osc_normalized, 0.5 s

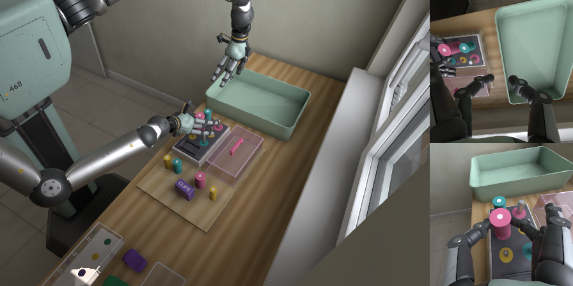R 462 345 128, 16 85 -50, 98 -18 0, 31, tips 0 -26 144, 23 81 144, 0 23 146, -23 81 144. L 527 522 260, -1 0 -100, 27 96 0, 25, tips 0 22 145, 23 -103 129, 0 -21 147, -23 -103 129. Base. Camera 859 -334 923, -27 58 -77, 88 47 4

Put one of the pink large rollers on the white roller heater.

[-0.001, -0.001, -0.109, 0.000, 0.000, 0.000, 0.75, 0.000, 0.000, 0.000, 0.000, 0.000, 0.000, 0.000, 0.000, 0.000, 0.000, 0.000, 0.000, 0.000, 0.000, 0.000, 0.000, 0.000, 0.000, 0.60, 0.000, 0.000, 0.000, 0.000, 0.000, 0.000, 0.000, 0.000, 0.000, 0.000, 0.000, 0.000, 0.000, 0.000, 0.000]
